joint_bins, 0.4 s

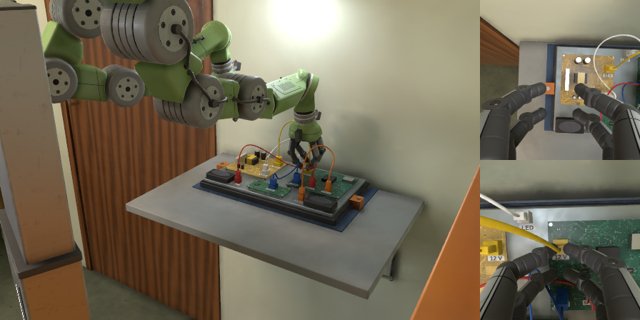R joints -22 34 34 22 28 -92 116, 658 42 83, 20 9 -98, 40 -92 -1, 6, tips 18 -10 146, 18 12 146, -18 12 146, -18 -11 146. L joints 3 -32 97 51 36 -124 153, 517 248 211, 26 13 -96, 41 -91 -1, 35, tips 19 25 147, 18 -25 147, -18 -25 146, -18 25 147. Torso joints 831. Base. Camera -212 -920 618, 51 77 -38, 84 -55 0

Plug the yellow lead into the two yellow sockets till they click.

128 128 124 128 126 133 126 0 128 132 127 128 122 126 128 123 126 128 134 126 128 129 127 127 128 128 128 71 128 128 128 128 128 128 128 128 128 128 128 128 128 128 128 128
